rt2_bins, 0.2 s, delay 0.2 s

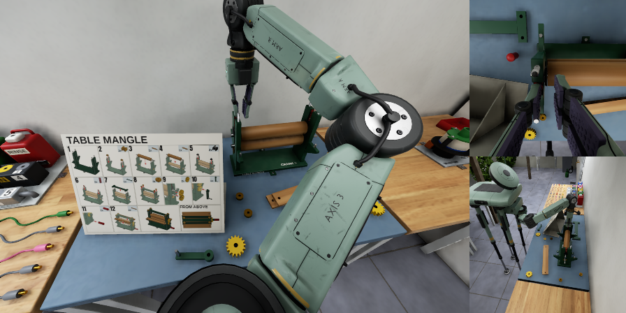R 720 -124 258, 1 -1 -100, 0 -100 1, 17. Base. Camera 238 -15 514, 72 -13 -68, -18 -98 0

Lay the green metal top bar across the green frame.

0 131 134 141 128 126 118 133 128 128 128
